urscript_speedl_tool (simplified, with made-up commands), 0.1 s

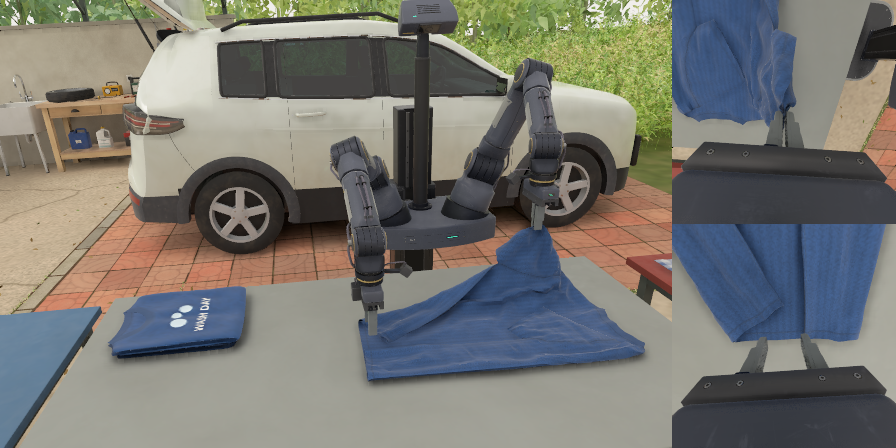R 52 678 1004, 0 100 0, 10 0 -100, 47. L 535 533 1239, 0 100 0, -10 0 100, 4. Base. Camera 747, -2 38 93, 100 5 0

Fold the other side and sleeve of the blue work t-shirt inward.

right: speedl(in_tool([0.000, 0.000, 0.000, 0.00, 0.00, 0.00]), a=5)
right: rq_move(145)
left: speedl(in_tool([-0.003, -0.131, -0.044, 0.00, 0.00, 0.00]), a=5)
left: rq_move(253)
set_base([0.000, 0.000, 0.00])
